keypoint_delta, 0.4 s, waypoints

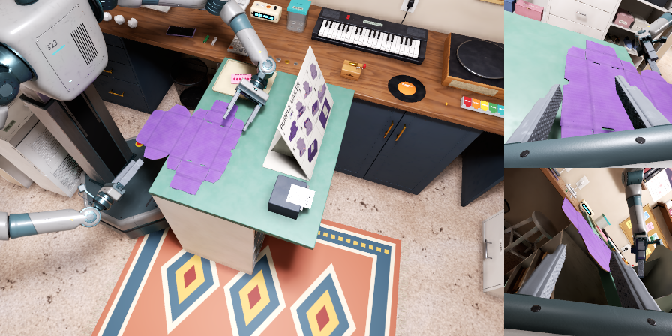R -444 1097 657, 49 0 87, 61 -71 -35, 66. L -58 1027 806, -49 36 -80, -84 -46 30, 80. Base. Camera 1101, 1 86 50, 100 -1 0

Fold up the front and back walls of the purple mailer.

R520501562 L499509500 B500500500
